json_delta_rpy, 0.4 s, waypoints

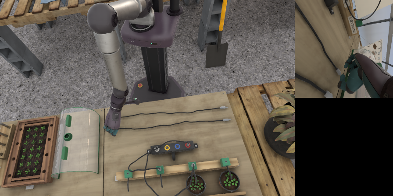R 585 -59 23, 18 -50 -85, 94 34 0, 13, tips 18 27 106, 18 66 108, 7 43 74, -10 41 66, -21 39 59. Base. Camera 845 322 958, -44 -22 -87, -26 96 -11

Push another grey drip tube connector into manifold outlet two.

{"arm": {"position": {"x": -2.7, "y": 2.6, "z": -25.8}, "rotation": {"roll": -0.1, "pitch": 0.0, "yaw": -2.4}, "grip": 0.04, "thumb": {"thumb_x": 0.0, "thumb_y": 5.0, "thumb_z": 0.0}, "index": {"index_x": 1.0, "index_y": -8.9, "index_z": 0.1}, "middle": {"middle_x": 0.0, "middle_y": 0.2, "middle_z": -0.5}, "little": {"little_x": 0.4, "little_y": 0.1, "little_z": 0.1}}}
